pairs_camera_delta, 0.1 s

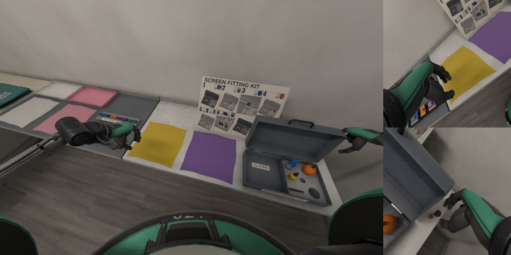R 637 80 556, -1 64 77, 0 -77 64, 34, tips 15 22 124, 24 71 126, 7 71 125, -10 40 66, -22 39 60. L -244 66 533, 1 64 76, -38 71 -59, 27, tips 16 -26 125, 24 -67 125, 7 -68 126, -10 -41 66, -21 -40 59. Base. Camera 604, 0 -64 -77

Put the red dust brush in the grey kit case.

R: position x=+1 y=+10 z=+25 rotation rx=+0.6 ry=+0.4 rz=-0.3 grip=+1 thumb thumb_x=+0 thumb_y=+0 thumb_z=+0 index index_x=+0 index_y=+0 index_z=+0 middle middle_x=+0 middle_y=+0 middle_z=+0 ring ring_x=+1 ring_y=+0 ring_z=+0 little little_x=+0 little_y=+0 little_z=+0 | L: position x=+0 y=+0 z=+0 grip=+1 thumb thumb_x=+0 thumb_y=+0 thumb_z=+0 index index_x=+0 index_y=+0 index_z=+0 middle middle_x=+0 middle_y=+0 middle_z=+0 ring ring_x=+0 ring_y=+0 ring_z=+0 little little_x=+0 little_y=+0 little_z=+0 | base forward=+0 left=+0 turn_left=+0.0
